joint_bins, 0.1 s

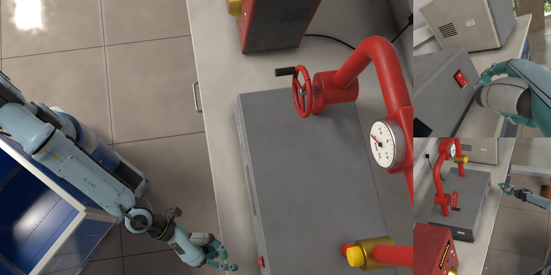R joints 92 -16 49 88 -77 -11 138, 319 -712 956, 65 -49 -58, -60 -80 0, 0, tips 39 95 112, 34 133 144, 6 47 81, -11 43 75, -26 43 70. Camera 295 -662 2093, 20 14 -97, 60 -80 1

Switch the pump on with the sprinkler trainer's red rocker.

127 128 130 126 129 129 127 0 128 128 128 128 128 128 128 128 127 128 129 126 128 128 128
